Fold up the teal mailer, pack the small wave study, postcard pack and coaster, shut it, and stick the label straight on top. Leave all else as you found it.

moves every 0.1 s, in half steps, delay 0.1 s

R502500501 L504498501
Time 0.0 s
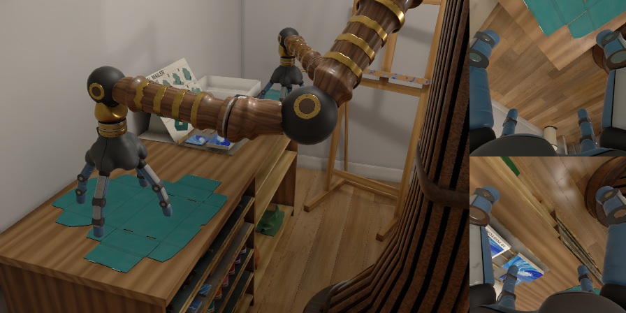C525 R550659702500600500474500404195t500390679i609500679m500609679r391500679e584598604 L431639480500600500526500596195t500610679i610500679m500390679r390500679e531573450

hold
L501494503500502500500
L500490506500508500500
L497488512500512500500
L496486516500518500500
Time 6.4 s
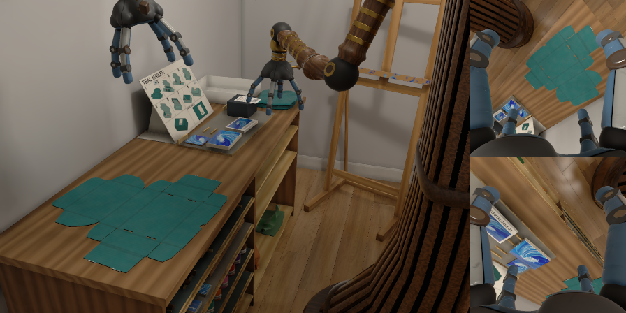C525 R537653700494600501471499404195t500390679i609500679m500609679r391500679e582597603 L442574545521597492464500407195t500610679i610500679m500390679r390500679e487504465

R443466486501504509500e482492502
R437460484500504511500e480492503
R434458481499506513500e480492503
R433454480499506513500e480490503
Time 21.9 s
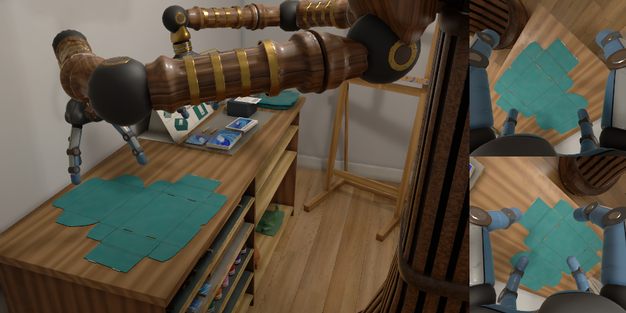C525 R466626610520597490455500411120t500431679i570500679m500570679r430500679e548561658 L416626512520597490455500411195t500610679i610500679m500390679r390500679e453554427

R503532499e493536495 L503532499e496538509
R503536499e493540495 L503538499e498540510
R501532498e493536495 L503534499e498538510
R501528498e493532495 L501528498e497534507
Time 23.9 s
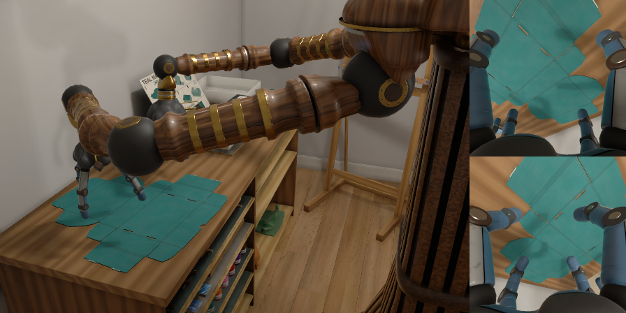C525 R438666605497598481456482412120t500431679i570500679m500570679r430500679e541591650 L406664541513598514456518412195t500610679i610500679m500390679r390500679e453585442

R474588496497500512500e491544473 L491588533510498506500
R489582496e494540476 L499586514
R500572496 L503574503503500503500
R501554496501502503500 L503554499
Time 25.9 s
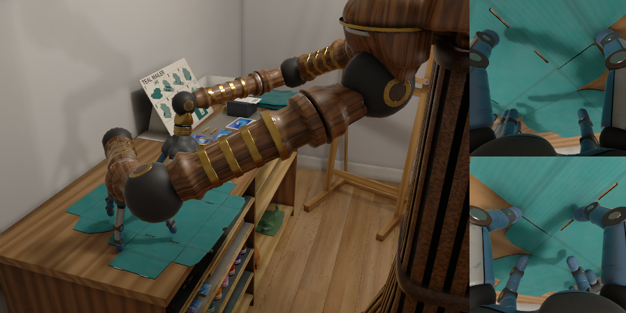C525 R450691594491598481461478410120t500430679i570500679m500570679r430500679e551608649 L428689539508598520461521411195t500610679i610500679m500390679r390500679e461603431

R552502477498496499500 L555500474
R550502477496496499500t500499500 L557500475501496498500
R550502477496496499500 L556500477501496498500
R547502480 L552500477501496498500
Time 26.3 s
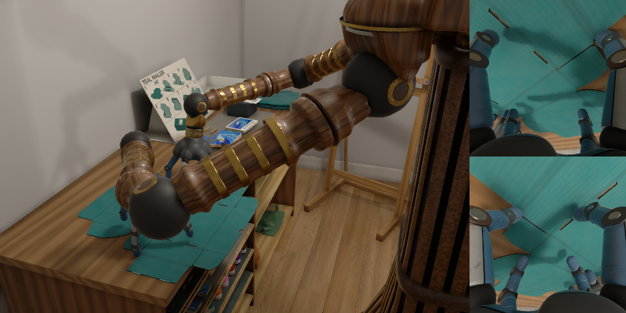C525 R461691589491598480464478409120t500430679i570500679m500570679r430500679e558609652 L440689534507598521464522409195t500609679i610500679m500390679r390500679e465605421

R531502486498498499500 L531500486t500501500
L512500496
hold
hold
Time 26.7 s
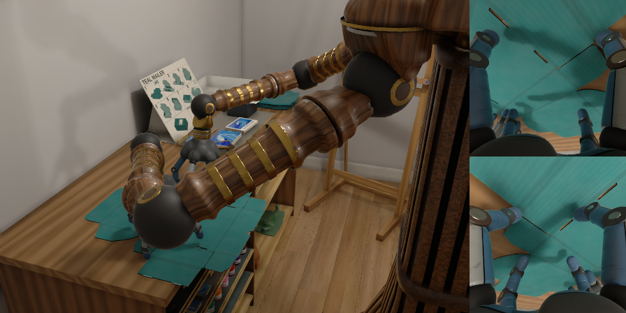C525 R466691587492598480466478409120t500430679i570500679m500570679r430500679e562611653 L445689532507598521465522409195t500610679i610500679m500390679r390500679e467607417

R508476497500508500500t500499500 L483472500502494494500
R514456492500518500500e505486510 L465448501504488489500e488480504
R527464474504528500500t500501500 L458452503507480483500e491484507
R540488453506534500500t500501500 L459472506507474481500
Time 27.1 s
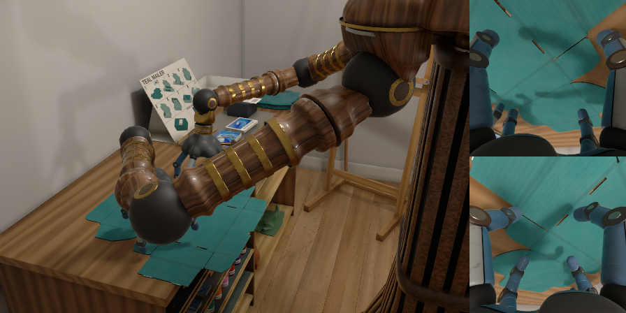C525 R468686586490598482457479412121t500429679i570500679m500570679r430500679e563609654 L440683532511597523472525407195t500610679i610500679m500390679r390500679e466605417

R544500442506536500500 L461484506508472480500
R544500442507536498500 L461486506508474480500
R546502443507536498500 L459486506508474480500
R546502443507536498500 L459486506508472480500
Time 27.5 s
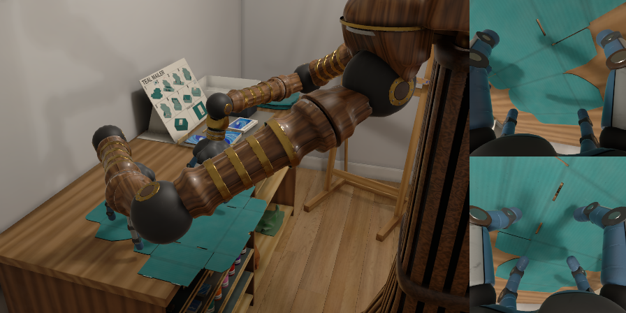C525 R477685574487599490435484426120t500430679i570500679m500570679r430500679e564614652 L431679534521593531496533406195t500610679i610500679m500390679r390500679e466606419

R546502443507536498500 L462486504508472480500
R546502443509536499500 L462486504508472480500
R544506442509536499500 L461486506505472481500e494502521
R540512447509532499500e478536457 L461486506505474481500e492500520
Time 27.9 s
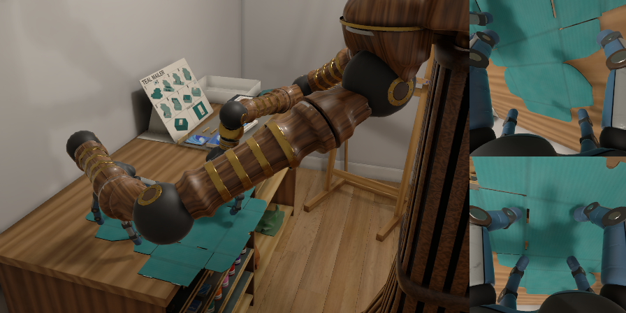C525 R487686562485599500416488447120t500430679i570500679m500570679r430500679e562623645 L423676535528586542522536409195t500610679i610500679m500390679r390500679e466608422

R526524465507522503500e488526470 L461486506508474480500e496502522
R513536484504510506500e502518484 L463488507508472480500
R504538495503504508500 L465486508507472481500
R502534501503500508500 L463486507507472481500
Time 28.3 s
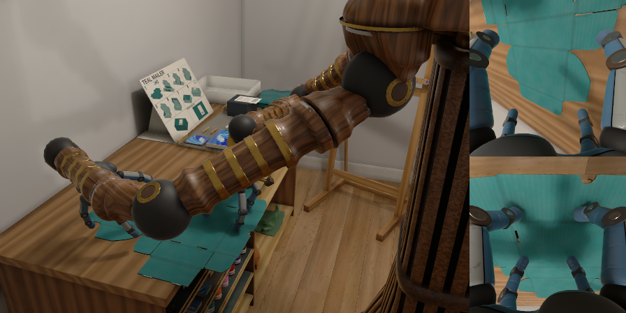C525 R491692556483598506410487459120t500430679i570500679m500570679r430500679e560629638 L414673537532579552546535418195t500610679i610500679m500390679r390500679e465608426

R502520501 L461486506508472480500
L463486507508472480500
L463488507507472481500
L462488504507472481500
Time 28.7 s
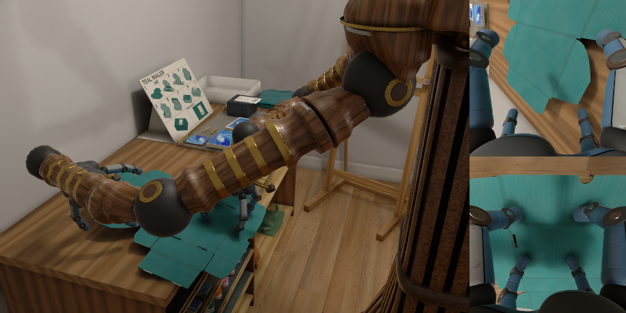C525 R491695556480598507410485458120t500430679i570500678m500570679r430500679e562630638 L405670539532571563567530432195t500610679i610500679m500390679r390500679e465610430

Ri500500501 L464486505508472480500
L465486508506472479500e494494521
L465486508505472481500
L463484507507472481500
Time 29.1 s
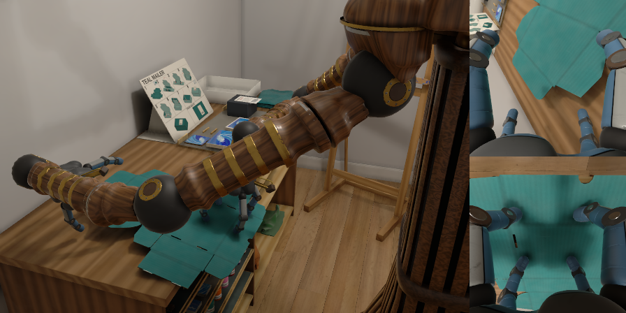C525 R491695556480598507410485458120t500430679i569500679m500570679r430500679e562630638 L397667541529563572584520449195t500610679i610500679m500390679r390500679e464610433

Rm501500501 L465486508508472480500
Rr501500501 L465488508508472480500
L466490515507472481500
Ri501500501 L472498523507474481500
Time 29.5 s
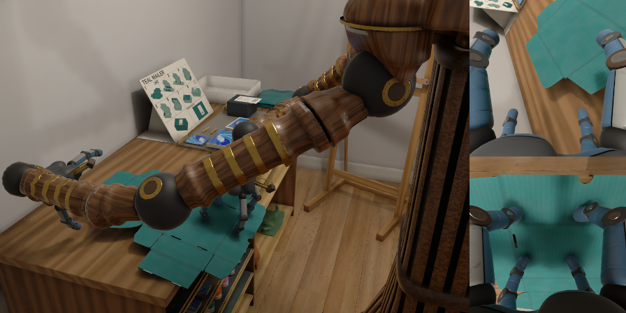C525 R491695556480598507410485458120t500430679i570500679m500570679r430500679e562630638 L388664543522554581595508469195t500610679i610500679m500390679r390500679e464611436

L489518549505480487500
L509536570503488493500e501512552
L524528576
Ri501500500 L529508567
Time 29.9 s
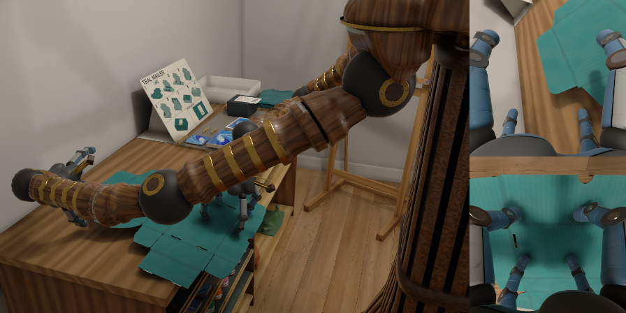C525 R491695556480598507410485458120t500430679i570500679m500570679r430500679e562630638 L386669555517550585598499481195t500610679i610500679m500390679r390500679e464613444

R500506500m501501500 L532500562
L529500557
Rm501501499 L519500533
Ri501501500
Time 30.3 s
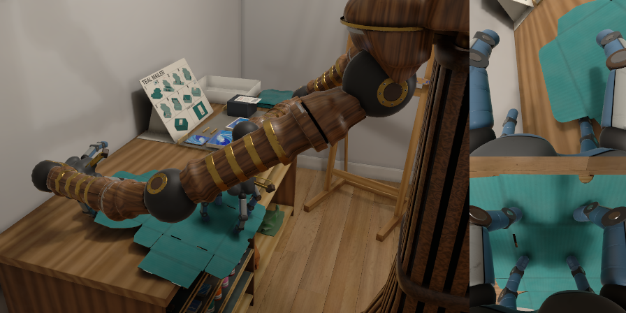C525 R491695556480598507410485458120t500430679i570500679m500569679r430500679e562630638 L392670567517550585598500481195t500610679i610500679m500390679r390500679e465615449

L503498499
Rm499500500
hold
Rr500501500
hold
L501498498
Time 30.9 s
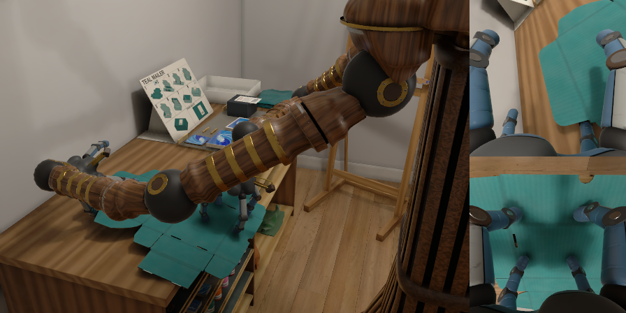C525 R491695556480598508410485458121t500430679i570500678m500570679r430500679e561630638 L392670568516550585598500481195t500610679i610500679m500390679r390500679e466616450

hold
hold
hold
L511460498500506500500e487480495
R502504501499500497500i501501501m500499501 L519424495500512500500e481466484
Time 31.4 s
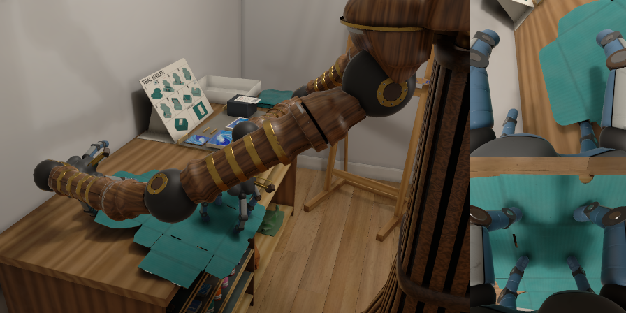C525 R491695556480598507410485458121t500430679i570500678m500570679r430500679e561630638 L392670568516550585598500481195t500610679i610500679m500390679r390500679e466616450

R499504502497500492500 L525408491499512502500
R497504503495500485500 L532410489500512500500
R497502503494500483500 L536414486500512500500
R497504503495500481500 L540418486501510498500e491476469
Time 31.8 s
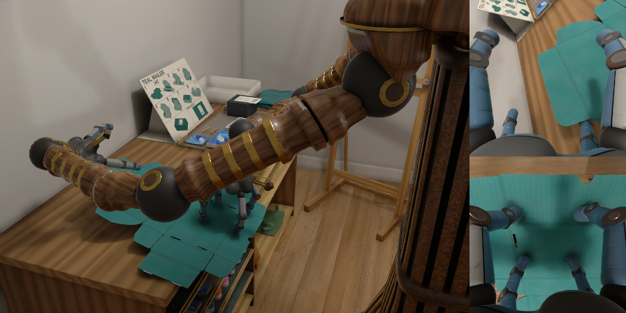C525 R491695556485599505410488458120t500430679i570500679m500570679r430500679e561630637 L397652566523550583596501473195t500610679i610500679m500390679r389500678e463610442

R497504503493500480500i499500500 L547422484501510498500e495478464
R497504501493500480500 L553426480501510498500r503500501e497482464
R500510500495500485500 L560432478500512500500
R502516501 L567440477500512500500r504501502
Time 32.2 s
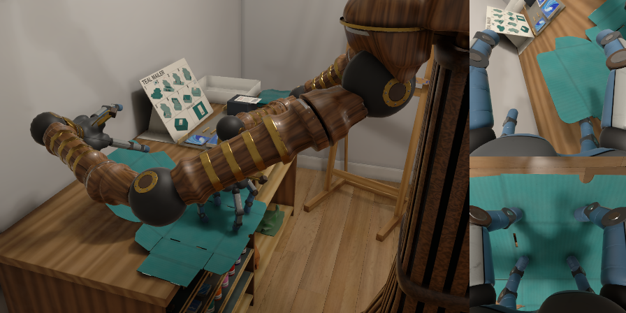C525 R490694556496600501409497459120t500430679i570501679m500570679r431500679e558630636 L407636562528550582594500467195t500610679i610500679m500390679r388500678e462606432

L572448475501510498500
Ri500499500 L577458472501510498500e512504458
L580468471501510498500r504502501e515506456
Ri500499500r500502501 L583476470501508498500e521512457
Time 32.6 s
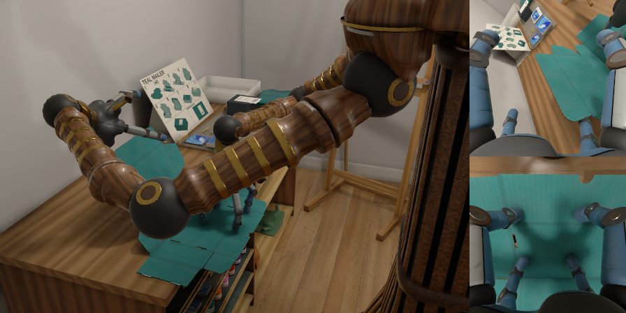C525 R490694556498600500409498459120t500430679i570501679m500570679r430499678e558630636 L422624556534551579592501460195t500610679i610500679m500390679r390499679e465606421

L584484471501506496500e528520455
L585490469e530522456
L585498469r500502500e535526456
L585506469r499502500e538530457
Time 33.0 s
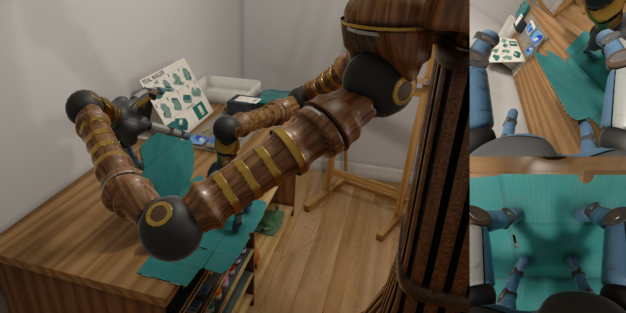C525 R490694556498600500409498459120t500430679i570501679m500570679r430500678e558630636 L440621549537550578590501457195t500610679i610500679m500390679r393500680e471609410

Ri499498500 L585512469r498502500e542532458
Rm500499500 L580516471e540528464
L551510484r497502499e524518482
Rr500502502
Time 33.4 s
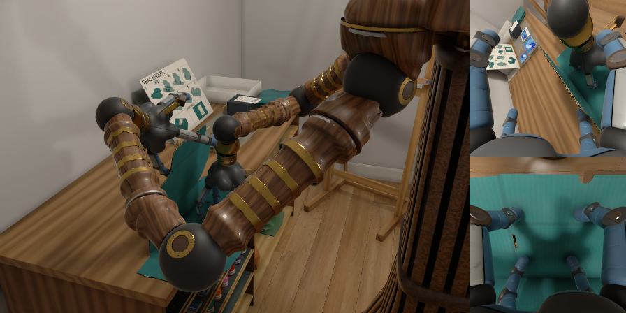C525 R490694556498600500409498459120t500430679i570501678m500570679r430500678e558630636 L458623543537550579590501457195t500610679i610500679m500390679r392500680e481616399

hold
Lr498501499
Ri499498501 L502500501r498501499
hold
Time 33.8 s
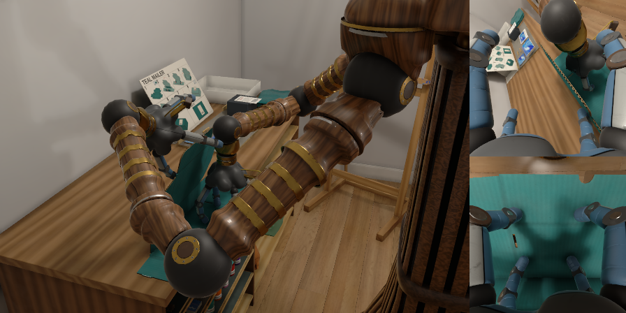C525 R490694556498600501409499459120t500430679i570501678m500570679r430500679e557630636 L460623542537550578590500457195t500610679i610500679m500390679r391500679e482617399

Lr498501499
Ri499497501r500502501 L502502501
Lr498501499
Lr498501499
Lr498501499
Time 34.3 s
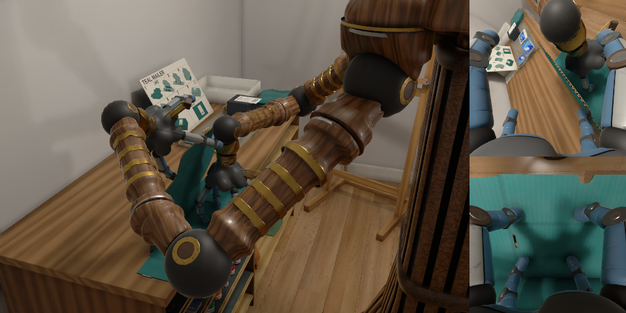C525 R490694556499600501409499460120t500430679i570500679m500570679r430500679e557630636 L460624542538550578590500457195t500610679i610500679m500390679r390500679e482617399

hold
L479498509
Rm499499500 L438496521500502500500
Ri499497501 L409498531e448468555
L401498534r499500500e447464559
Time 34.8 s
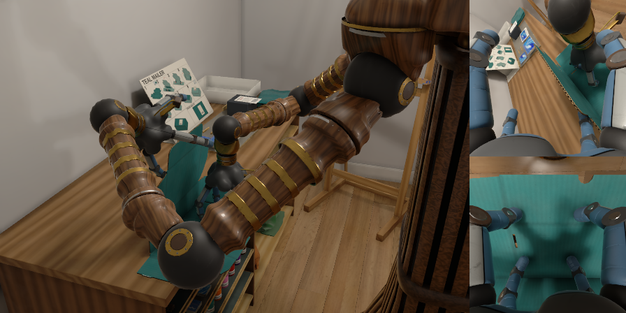C525 R490694556499600501409499460120t500430679i570500679m500570679r430500679e557630636 L451623544539549578590500456195t500610679i610500679m500390679r390500678e479616403

L401500534e453468559
L401502534499494502500e460472559
Ri499497501 L402506530499490502500e466476555
L403514524499486502500r501500501e473480547
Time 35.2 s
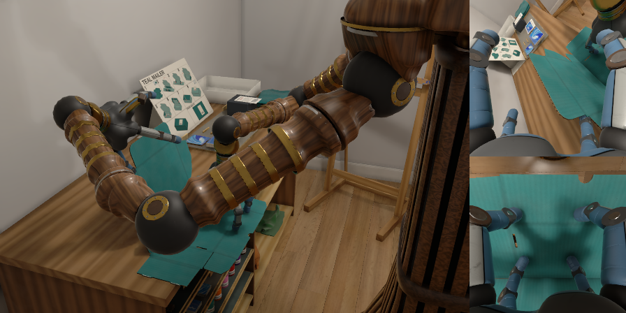C525 R490694556499600501409499460120t500430679i570500679m500570679r430500679e557630636 L429624552538550578590500456195t500610679i610500679m500390679r388500678e468608415

Rm499500501 L406526510499478502500r502500501e486492531
L412538489499470502500e502508505
L422548468499466502500e518524481
Ri498496500 L438556450501464503500e532536461
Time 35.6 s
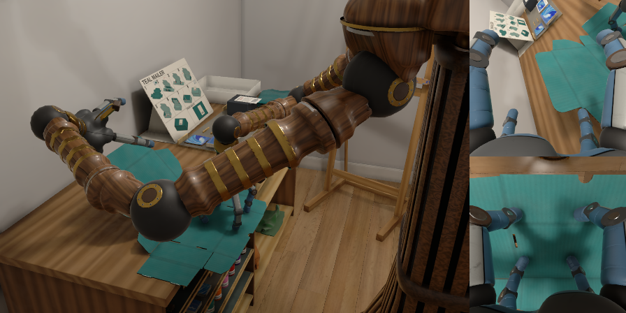C525 R490694556499600500409499460120t500430679i570500679m500570679r430500679e557630636 L409631552525550583596499471195t500610679i610500679m500390679r390500679e465607422

L454558437502462501500e548546444
L469560426502460501500e560552433
L484560425501460503500e567554432
Ri499497500r500503500 L498558433502462501500e572554438
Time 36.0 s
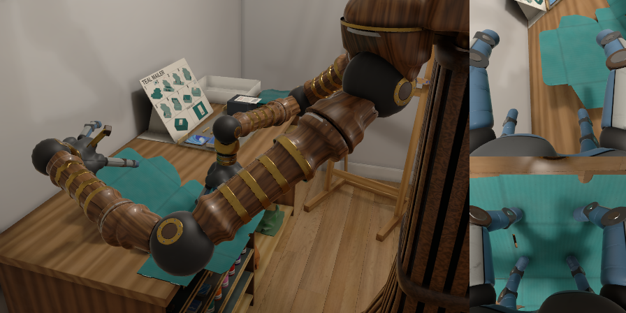C525 R490694556498600500409499460120t500430679i569499679m500569679r430500679e558630636 L398644538501549587600500499195t500610679i610500679m500390679r390500679e475616411

L515556446502464501500
L529554460500464500500
Rm500501500 L538554468500464500500
Ri500498500 L543554472502464501500
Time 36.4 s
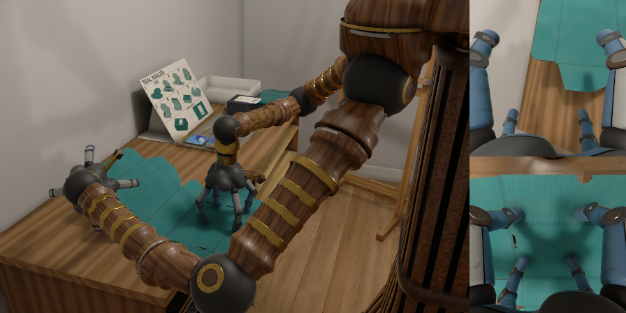C525 R490694556498600500408498460120t500430679i569499679m500569679r430500678e558630636 L401656527477548585596500527195t500610679i610500679m500390679r390500679e492628398

L551552490502468501500
Rr501503501 L560552521500476500500
Ri500499500 L565544538500486500500e564558534
L566528534e553542525
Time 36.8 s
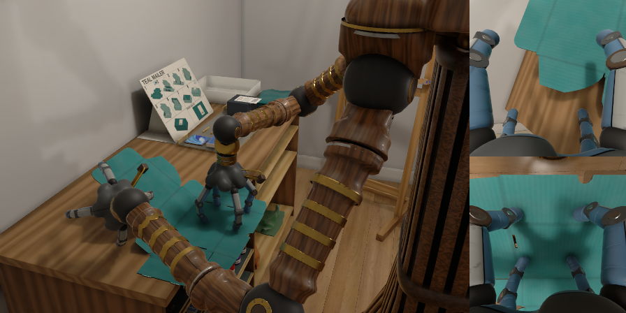C525 R490694556498600500408498460120t500430679i569499679m500570679r430500678e558630636 L412668527459546579589499546195t500610679i610500679m500390679r390500679e512643396

Rr501502502 L564506517e546528507
L566490502e541516494
Ri500501501 L568478496r496506498e540512490
Ri500503501 L565472498r493510498e542514493
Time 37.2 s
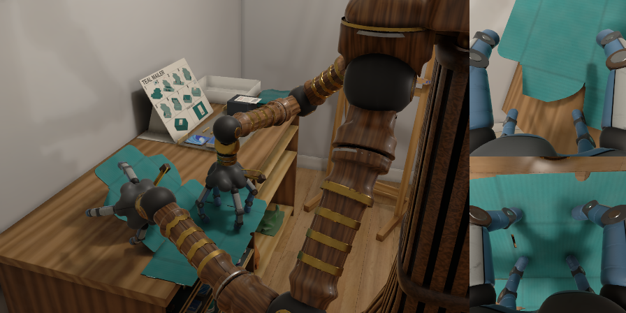C525 R490694556499600501409499459118t500430679i569496678m500567678r429499679e557630636 L424667528457547577588503547195t500610679i610500679m500390679r397488681e523649397

Ri501504502m499504501r502504501 L563472510r490513497e539518505
Ri501505502 L555470519r493509497e533520515
Ri501505501m499504501 L551476535r496509498e520522525
Ri501505501r502503501 L545486545e511524537
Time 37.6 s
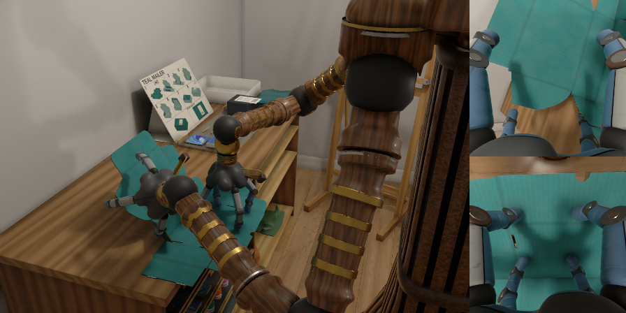C525 R490694556499600501409499459119t500430679i569497679m501568679r429500679e557630636 L437661530458547578588501547195t500610679i610500679m500390679r388501678e531652397

Ri501505501 L531494542r500505500e506520534
Ri501505500m500504500r503503500 L517498524
Lm500509504r503501501
Ri502503500 Lm499512505
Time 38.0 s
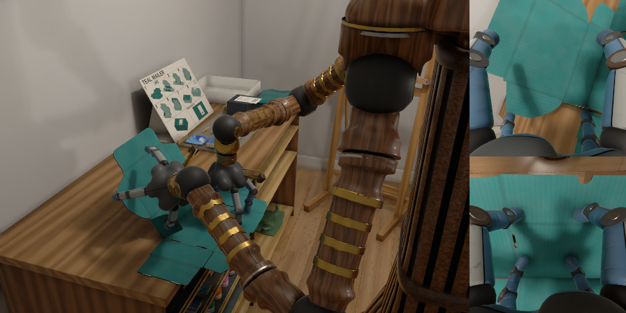C525 R490694557499600501409499459120t500430679i569501679m499570679r429499679e557630636 L442659536457547577588501548195t500610679i610500679m501381675r386504677e533656403

Rr503504501 Lm499514505r504500501
Rt500506500i495500500m502495500r506502500 L509498482501506498500m499515506r504499502
Rt500511500i489499500m502489500r511501500 L514492441503514499500m499516506r504498502
R501514496t500512500i488499500m502488500r512501500 L523488414506522502500m499514505r503497501
Rt500506500i488499500m501488500 L536490409507524503500m500504501
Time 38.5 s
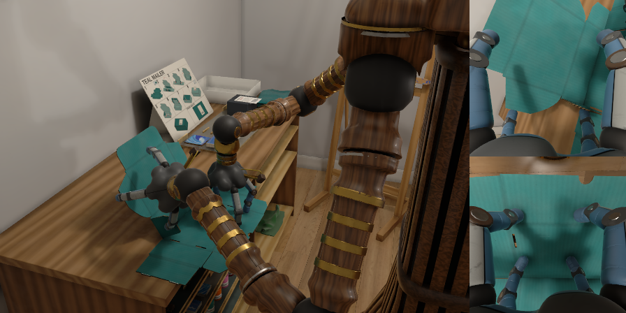C525 R490694557498600500409499460114t500435679i569501679m499568678r430499678e557630636 L443659531460546579590500544195t500610679i610500679m500393680r390503679e533651395

Rt500505500i488499500m500495500r512501500 L556498423508524501500m500495499r500498500
Rt500505500m500495500r512501500 L580508450508524501500m500492498
R496506505499500497500t500504500i495500500m501495500 L593514470508522501500m500494498
R485488511499502497500i495500500 L598514480511522500500r499500500e525440441
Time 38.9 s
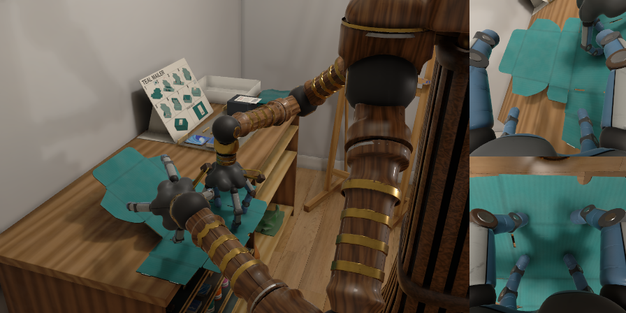C525 R490694556499600500409499459098t500443679i563500679m499561679r434499679e557630636 L456658515473541587596500529195t500610679i610500679m500393680r391500679e538634371

R464480520i495500500m500496500r505501500 L600514481511522500500e502420439
R445488526500502500500i495500500r503500500 L600516479510522502500e498422445
R446506522t500509497i488500497m500488497r512500497 L601518477508522501500e516448463
R471522512t500501500i498500500m500499500r502500500 L600518479508522501500e537476478
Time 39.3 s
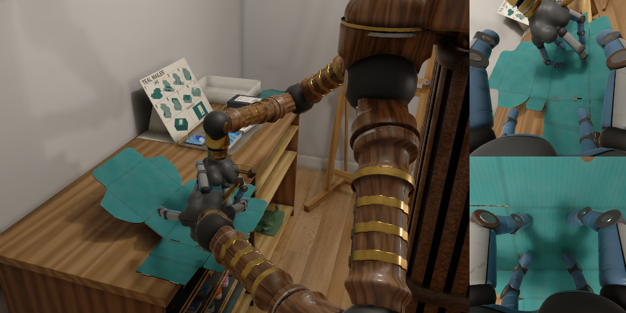C525 R482692560500600500408500461091t500445679i557500679m500555679r444500679e553627635 L478661511486534593599499515195t500610679i610500679m500391679r390500679e542619359

R495524507t500499500 L598520485510522502500e532484485
R504514501 L591532493510520502500e512490492
Rt500495502m500506502r494500502 L570552508506516500500e488504504
Rt500494502i505500502m500507502r493500502 L535574531e473534524
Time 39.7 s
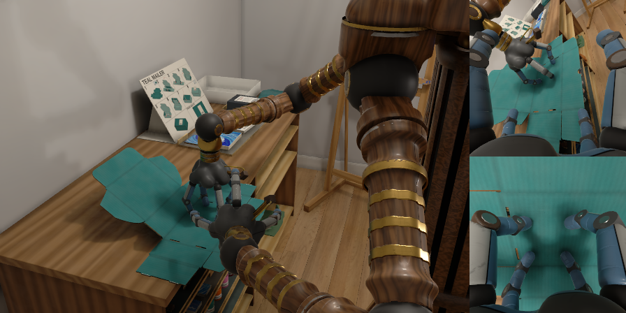C525 R478694561500600500408500461081t500450678i551500677m500550677r450500677e552627635 L499666508499527596600500501195t500610679i610500679m500391679r390500679e549614355

Rt500493502i506500502r492500502 L498568549500504500500e454550540
Rt500492502i507500502m500508502r492500502 L460536559
Rt500491502m500509503r491500503 L448496551
Ri508500503m500509503 L473460526
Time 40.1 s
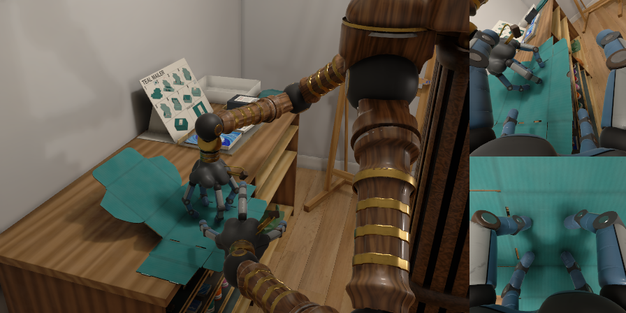C525 R478694561500600500408500461083t500449678i551500678m500551678r448500678e552627635 L500678517503525597600500497195t500610679i610500679m500391679r390500679e541624362

Rt500492502i509500503m500509503r491501503 L491440507
Rt500493501m501510502 L491434507r504497502
Rt500494501i509500502r491501502 L479438511r506497502e446458494
Rt500495501i509499502 L466448517r508497503e441466503
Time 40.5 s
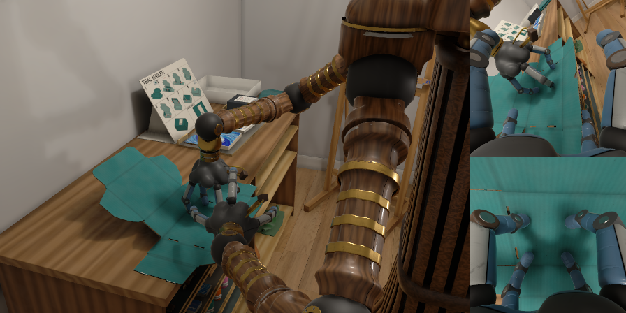C525 R478694561500600500408500461090t500444679i552501678m499553679r446500679e552627635 L495668521503526597600499497195t500610679i610500679m500391679r385501677e528617361

Ri510499502 L455462521r509497503e446480511
Rt500497501 L447476525r508497503
Rt500498501i510499502 L453486520r509497503
Rm502505502 L474494511r510495504
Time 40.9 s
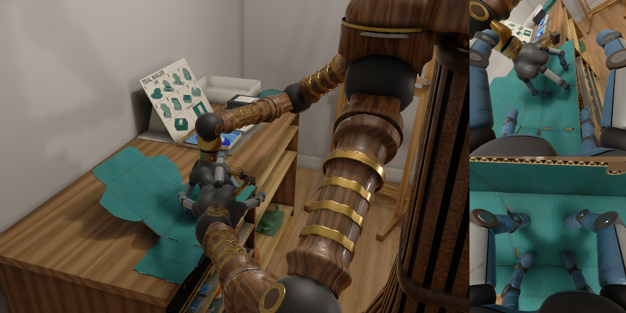C525 R478694561499600500408500461094t500443679i554501679m499556679r446500679e552627635 L486659525504526596600499497195t500610679i610500679m500391679r387503677e516610363

Rt500498501r491501502
Rt500499501i509498503m503504502 Lr510494504
Ri508498502r492501501 Lr510493504
Rt500499500i508498502 L514506492503502503500
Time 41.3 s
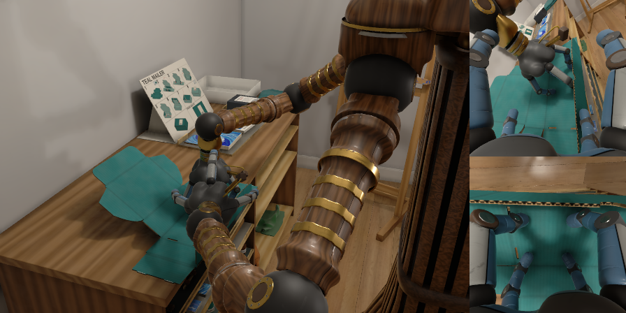C525 R478694561499600500408500461094t500443679i555501679m499557679r444500679e552627635 L482659526504527596600498497195t500610679i610500679m500391679r389502678e513610364

Rt500499500m503503501 L540520470503506503500r509493503
Rt500501500r495501501 L553532446500508504500
Rt500501500i507498502 L540534425e600514468
Rm503502500r496501501 L513528423r500498500e587506474
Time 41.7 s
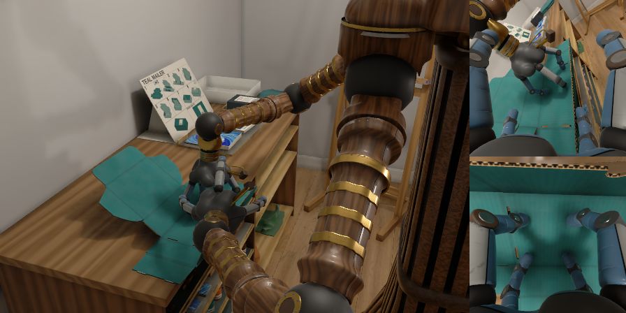C525 R478694562499600500408499462094t500443679i556500679m499557680r443500679e552627635 L489662520506526596600500494195t500610679i610500679m500391679r397497681e525614361

Rt500501500r497500501 L481518439r497501499e550504487
L459506462r494504498e510502497
Rt500502500i506497502m503501500r498500501 L452492481r494504498e484498502
Rm502500501 L454478497r495503498e469490503
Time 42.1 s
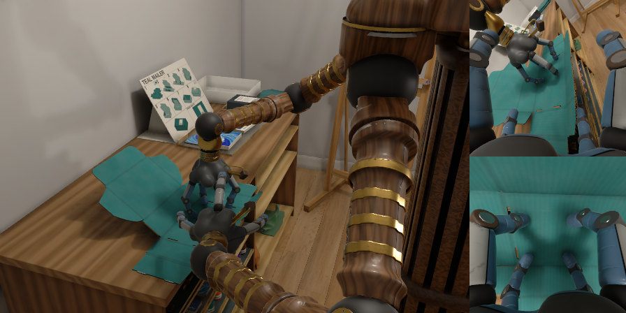C525 R478694562500600500408500461094t500444679i556500679m501557679r443500679e552627635 L486666506507526596600500493195t500610679i610500679m500391679r395497681e537614357

Rm502500500 L462466515500500500500r497501499e457486505
Ri506498501r499500500 L471462531e451488511
Rt500502500m501499500r499500501 L481466544e447490514
Rt500502499i505498501r500500501 L492472553e446492518
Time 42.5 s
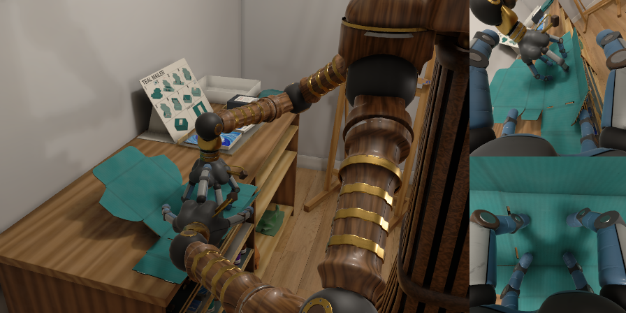C525 R478694562500600500408500461093t500445679i556500679m501557679r443500679e552627635 L477660509507526596600500492195t500610679i610500679m500391679r387501678e528612358

L503478559r503499501e447496520
Rm500498500r501501500 L508486550r504498501e459500518
Ri504498502m500498500r501501501 L507494526r505499502e483504511
Rt500499501r502501501 Le501506503
